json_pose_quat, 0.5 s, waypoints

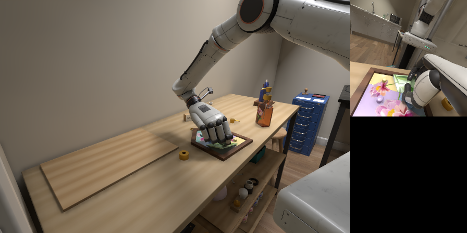R 514 0 19, -29 -23 -93, -96 12 26, 2, tips 25 48 154, 26 80 157, 9 62 96, -14 59 85, -31 57 77. Base. Camera 48 454 387, 83 -43 -36, -47 -88 -1
{"arm": {"position": [0.514, 0.000, 0.019], "rotation": [0.186, 0.662, -0.726, -0.013], "gripper": 0.002, "thumb": [0.025, 0.048, 0.154], "index": [0.026, 0.080, 0.157], "middle": [0.009, 0.062, 0.096], "ring": [-0.014, 0.059, 0.085], "little": [-0.031, 0.057, 0.077]}, "base": [0.000, 0.000, 0.000]}

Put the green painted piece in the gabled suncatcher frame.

{"arm": {"position": [0.513, 0.000, 0.007], "rotation": [0.137, 0.653, -0.739, 0.095], "gripper": 0.000, "thumb": [0.024, 0.049, 0.153], "index": [0.026, 0.078, 0.156], "middle": [0.009, 0.063, 0.096], "little": [-0.030, 0.057, 0.078]}}
